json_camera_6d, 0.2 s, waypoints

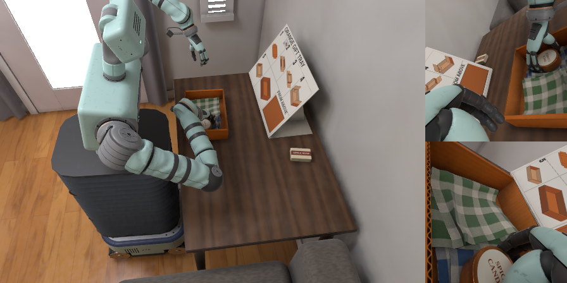R -39 -69 1363, 1 61 79, 72 -56 42, 58, tips 13 5 105, 18 75 106, 3 76 105. L -61 -350 1384, 1 61 79, -73 -54 42, 32, tips 12 -17 105, 18 -62 106, 3 -61 106. Base. Camera 1063, -1 -61 -79
{"right": {"position": [-0.039, -0.069, 1.363], "rotation": [-0.697, -0.566, 0.441, 0.717, -0.555, 0.421], "gripper": 0.058, "thumb": [0.013, 0.005, 0.105], "index": [0.018, 0.075, 0.106], "middle": [0.003, 0.076, 0.105]}, "left": {"position": [-0.061, -0.350, 1.384], "rotation": [-0.681, 0.584, -0.442, -0.732, -0.538, 0.417], "gripper": 0.032, "thumb": [0.012, -0.017, 0.105], "index": [0.018, -0.062, 0.106], "middle": [0.003, -0.061, 0.106]}, "base": [0.000, 0.000, 0.000]}

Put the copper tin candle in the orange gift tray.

{"right": {"position": [-0.039, -0.068, 1.363], "rotation": [-0.697, -0.566, 0.441, 0.717, -0.556, 0.420], "gripper": 0.044, "thumb": [0.014, 0.016, 0.105], "index": [0.017, 0.068, 0.107], "middle": [0.003, 0.073, 0.105]}, "left": {"position": [-0.060, -0.350, 1.384], "rotation": [-0.682, 0.584, -0.440, -0.731, -0.539, 0.417], "gripper": 0.032, "thumb": [0.012, -0.017, 0.105], "index": [0.018, -0.062, 0.106], "middle": [0.003, -0.061, 0.106]}, "base": [0.000, 0.000, 0.000]}
